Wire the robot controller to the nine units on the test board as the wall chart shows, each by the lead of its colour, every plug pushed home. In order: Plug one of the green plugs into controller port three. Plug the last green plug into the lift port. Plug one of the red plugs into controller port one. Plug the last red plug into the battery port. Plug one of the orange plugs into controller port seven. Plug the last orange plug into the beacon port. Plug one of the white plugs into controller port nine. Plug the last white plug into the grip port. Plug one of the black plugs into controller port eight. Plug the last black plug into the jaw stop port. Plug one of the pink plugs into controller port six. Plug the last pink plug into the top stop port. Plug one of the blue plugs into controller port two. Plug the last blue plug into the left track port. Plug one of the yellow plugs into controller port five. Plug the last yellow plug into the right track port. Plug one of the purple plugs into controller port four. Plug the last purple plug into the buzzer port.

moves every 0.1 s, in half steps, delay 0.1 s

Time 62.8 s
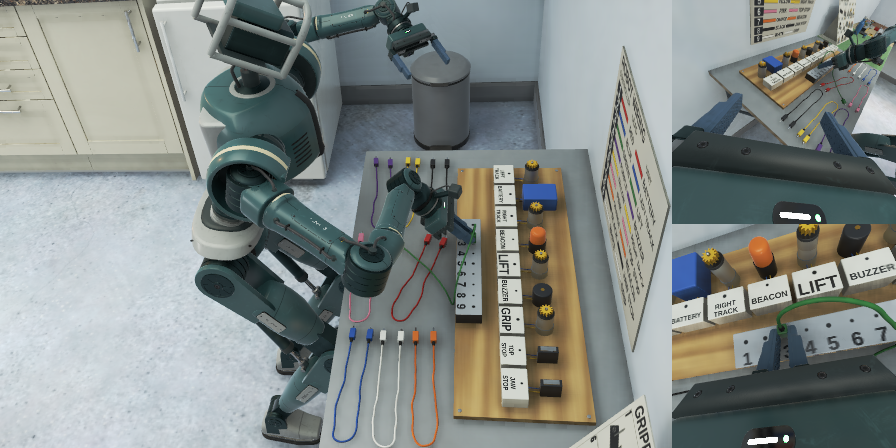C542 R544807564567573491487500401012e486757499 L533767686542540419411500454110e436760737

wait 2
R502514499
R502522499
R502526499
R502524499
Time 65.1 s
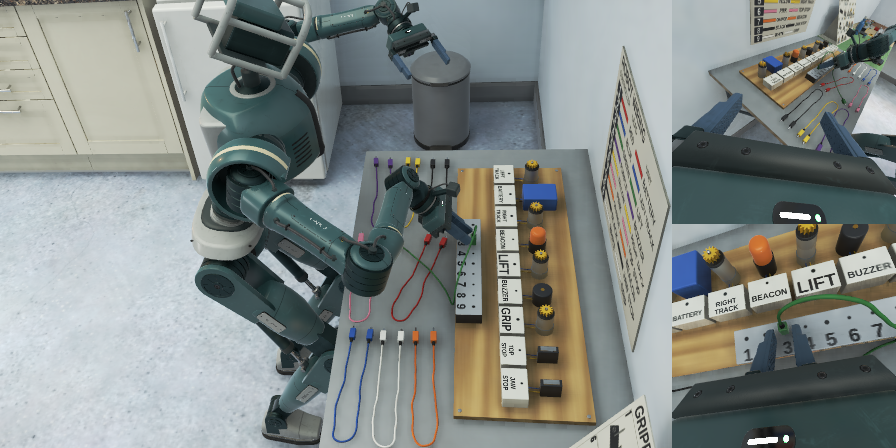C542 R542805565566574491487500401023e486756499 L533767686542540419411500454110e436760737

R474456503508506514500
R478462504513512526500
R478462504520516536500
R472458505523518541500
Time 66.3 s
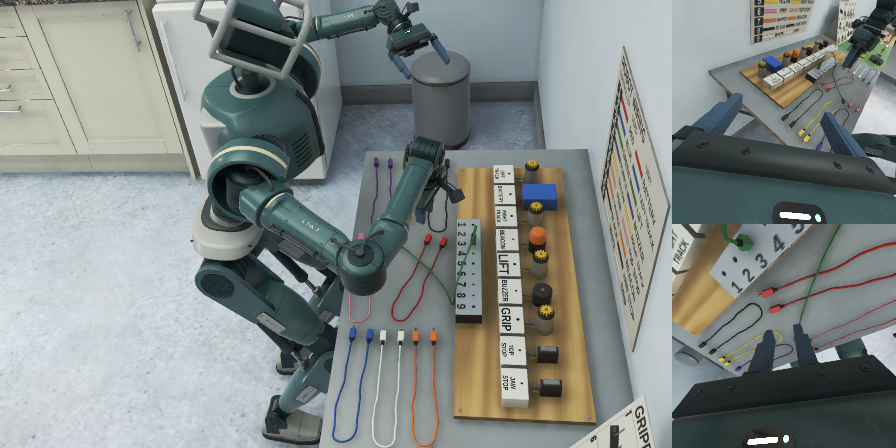C542 R515794571489596526443516419027e483754495 L533767686542540419411500454110e436761737

R450534515528520551500
R458538513527520549500
R469542508524518545500
R483544505521516540500
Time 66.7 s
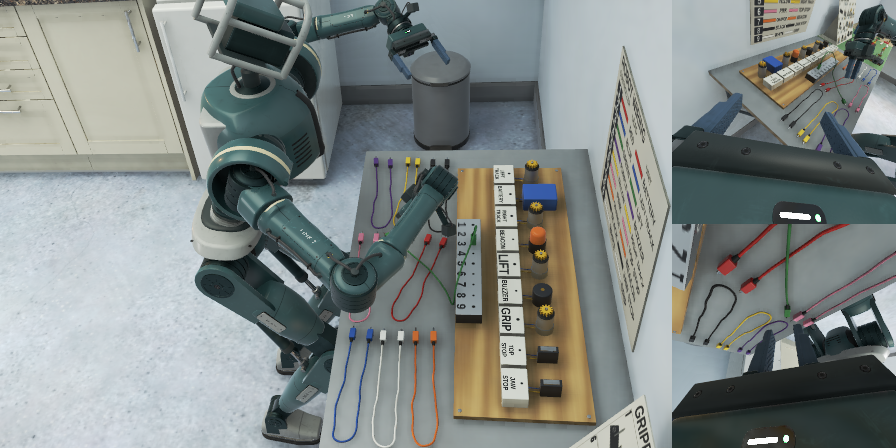C542 R507800574466583545430509429027e479761493 L533767686542540419411500454110e436761737

R492544500519514532500
R498540499515512525500
R499524498508506514500
R500510500
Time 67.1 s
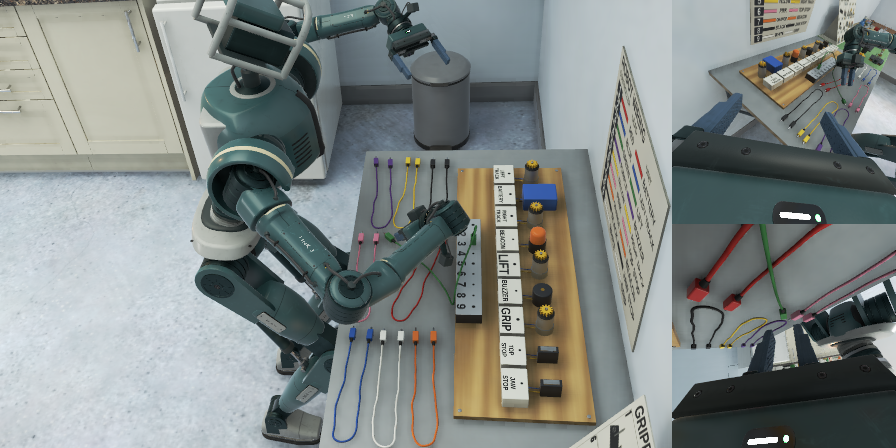C542 R505809574454568558422501437027e475769493 L533767686542540419411500454110e436761737

hold
hold
R476518533499502498494
R452536562498504499500
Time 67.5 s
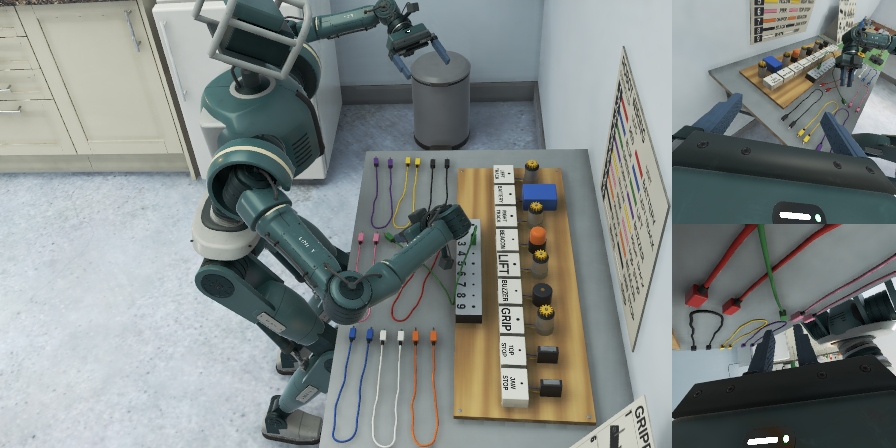C542 R505809574454567558422501437026e475770494 L533767686542540419411500454110e436761737

R453540558498504501500
R473532532500502500500
R489528513
R495524505
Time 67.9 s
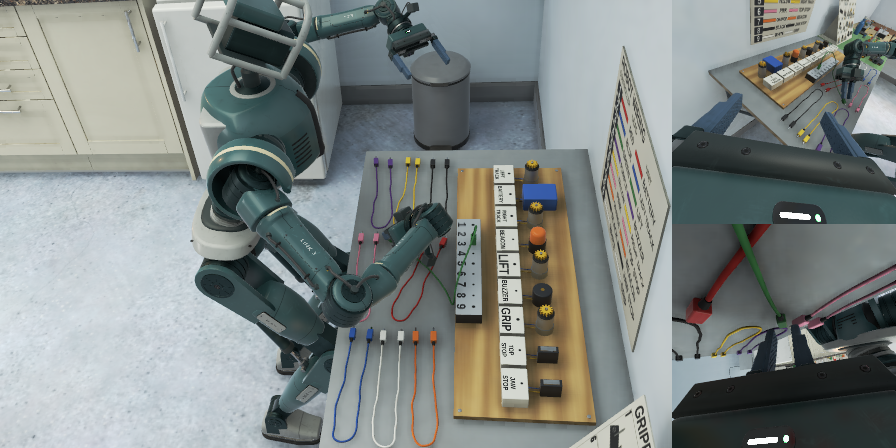C542 R497817584455567558421500439021e475774496 L533767686542540419411500454110e436761737

R500516500
R500508500
hold
hold
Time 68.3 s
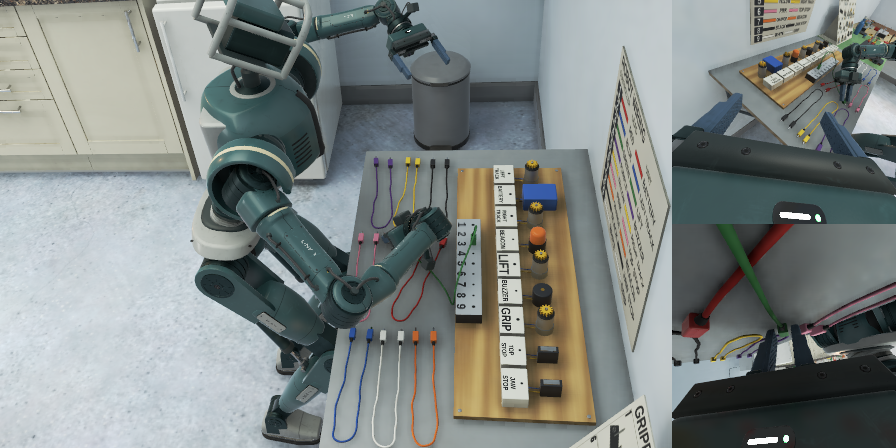C542 R497820585455567558421500439021e474776496 L533767686542540419411500454110e436761737

R500500500500500500479
hold
hold
hold
hold
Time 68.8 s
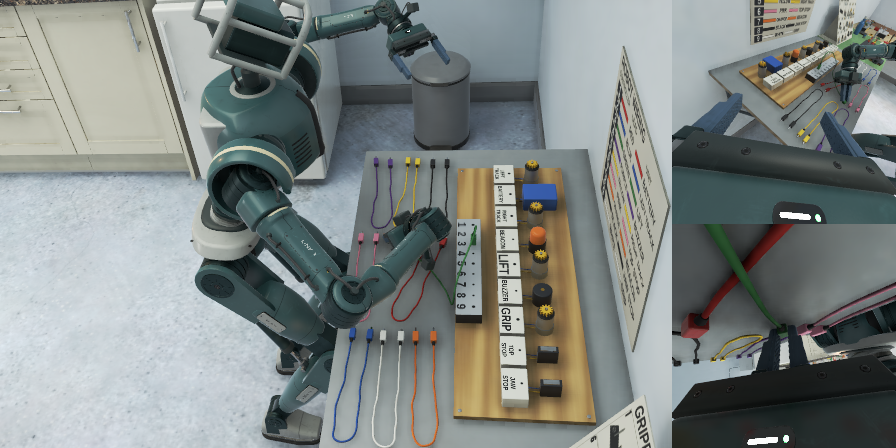C542 R497820585455567558421500439012e474776497 L533767686542540419411500454110e436761737

R500504500
R500508500e502496499
hold
hold
hold
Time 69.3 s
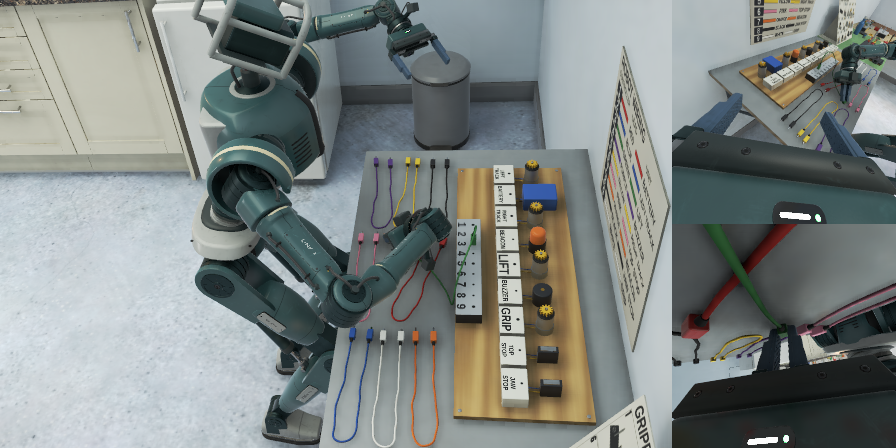C542 R497820585455567559421501439012e474775496 L533767686542540419411500454110e436760737

hold
R502488499497500497500
R504466501494498491500
R512438497491492482500
R522426490485488475500
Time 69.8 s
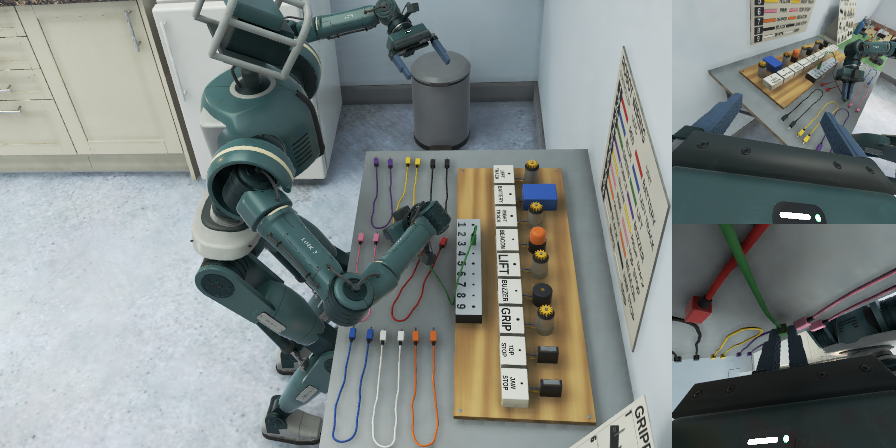C542 R498813585458572555423503437012e476771496 L533767686542540419411500454110e436760737

R542422479481484468500
R556422471480482462500
R567426464477482461500
R570432461478484462500
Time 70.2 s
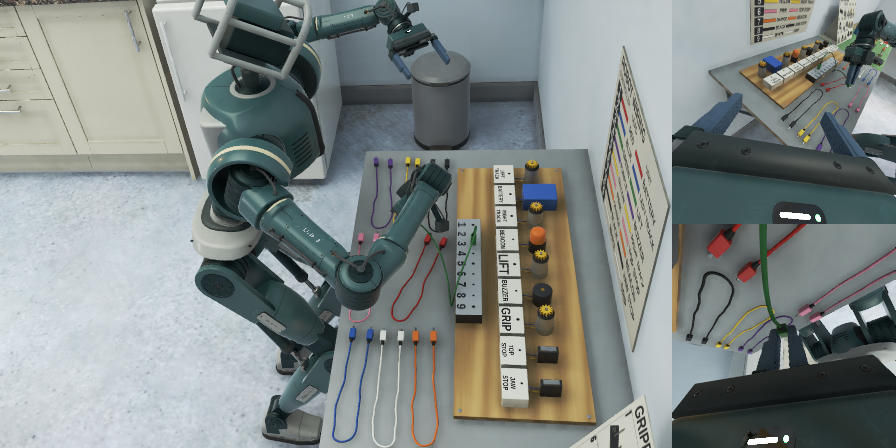C542 R507799580471586542431511428012e481762496 L533767686542540419411500454110e436760737

R572434460478484462500
R574436458478484462500
R578442457477482461500
R581454454479482460500
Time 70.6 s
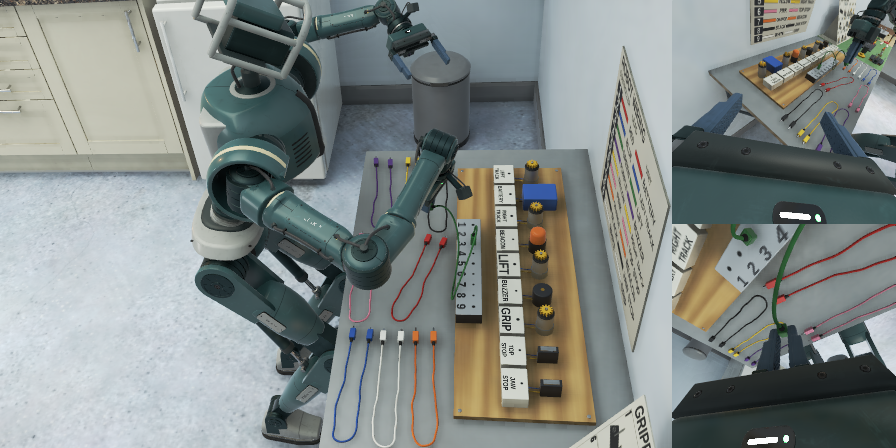C542 R522786571492597524444516419012e486750498 L533767686542540419411500454110e436760737

R588470450479484460500
R593486446477484461500
R595496446477484461500
R594500448477484461500
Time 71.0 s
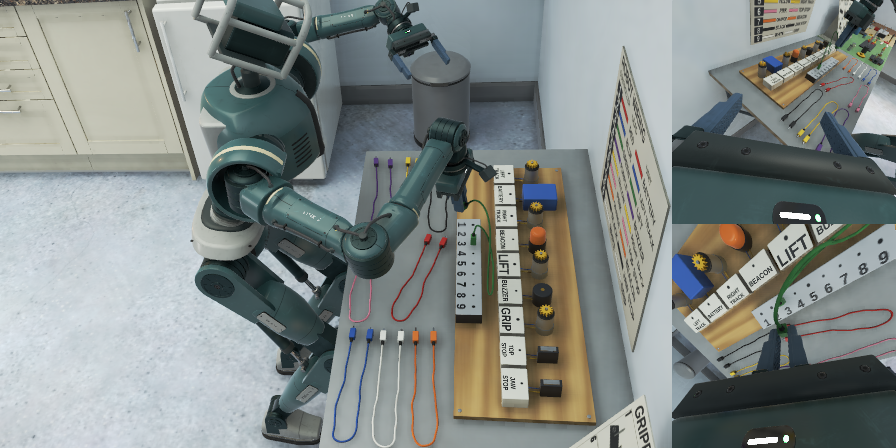C542 R540780561517598509459515410012e488744498 L533767686542540419411500454110e436760737

R595504446479482460500
R593512446479482460500
R579538454479484460500
R557566466480484462500
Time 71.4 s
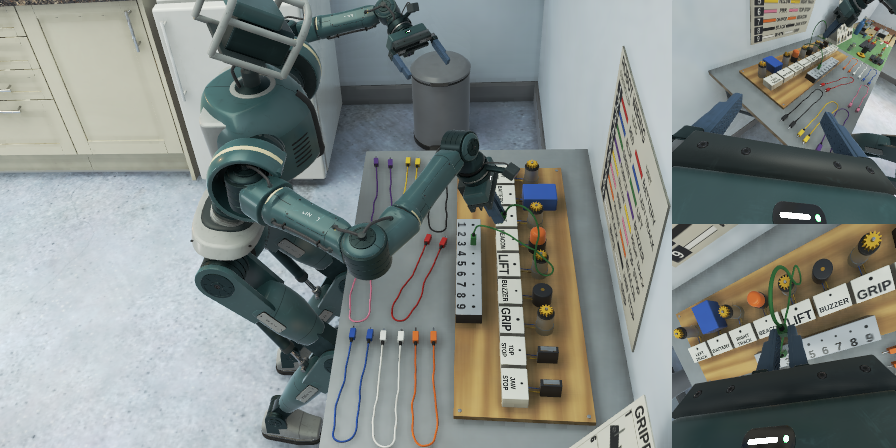C542 R560781549543590498474510404012e487743497 L533767686542540419411500454110e436760737

R532578479481486466500
R512574491484488471500
R499562498490490478500
R498552499494494485500
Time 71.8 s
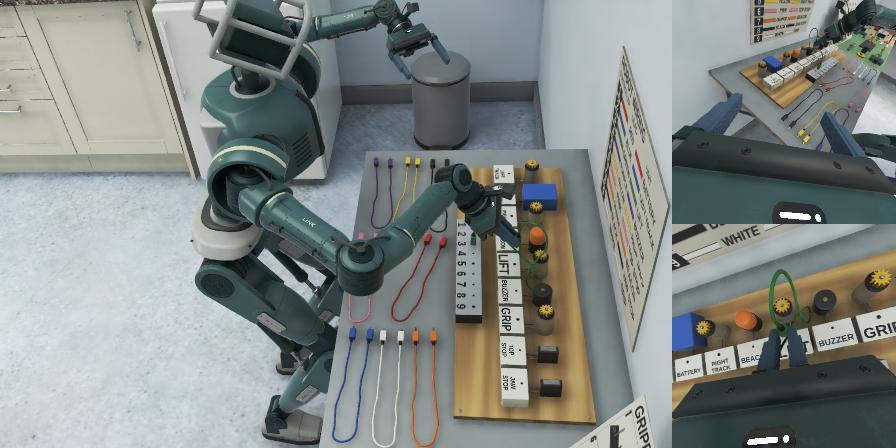C542 R565796545562578491485501401012e483751495 L533767686542540419411500454110e436760737

R498540501496496493500
R498530501
R500518500
hold
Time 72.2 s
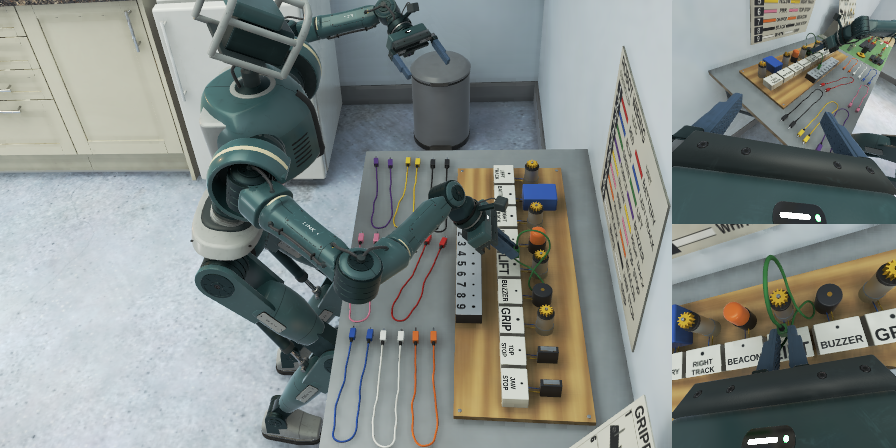C542 R565803545566574491487499401012e481755494 L533767686542540419411500454110e436760737

hold
hold
R498508499
R498516499500502500500
R498518499
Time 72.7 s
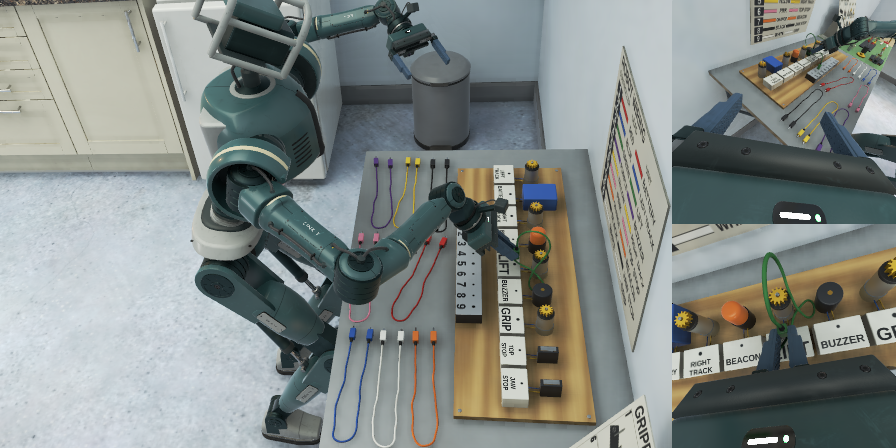C542 R565804545566574491487500401012e481756494 L533767686542540419411500454110e436760737

R500514500
R500512500
R500512500
R500512500
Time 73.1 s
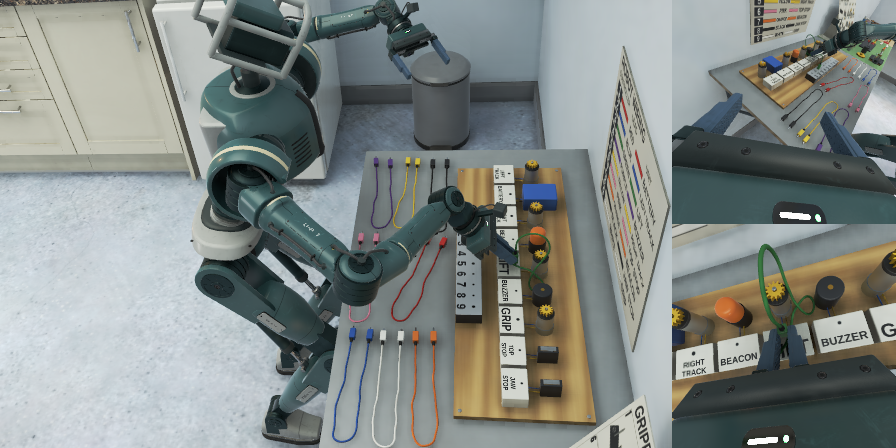C542 R565807545566574491486500401012e481757494 L533767686542540419411500454110e436760737

hold
hold
R502516499
R502524499
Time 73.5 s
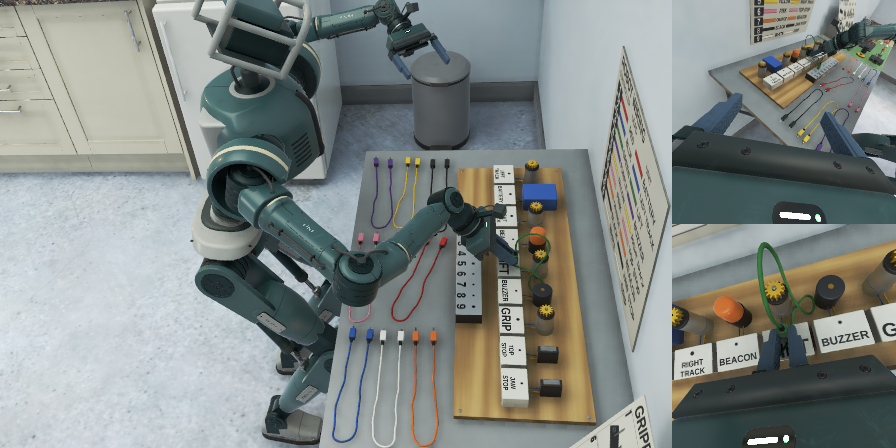C542 R565807545567574490486499401012e481757494 L533767686542540419411500454110e436760737

R502526499
R502528499
hold
R500520500
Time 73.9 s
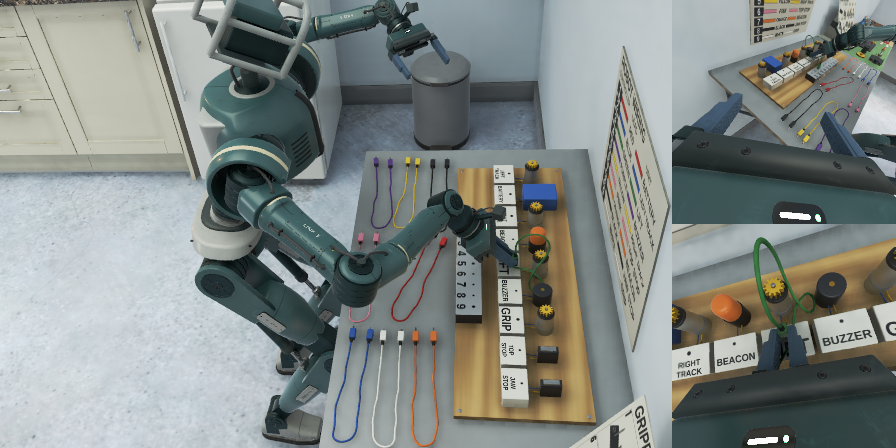C542 R565809545567573490486500401012e481758494 L532767686542540419411500454110e436760737

R500510500
R500502500
R500498500
hold
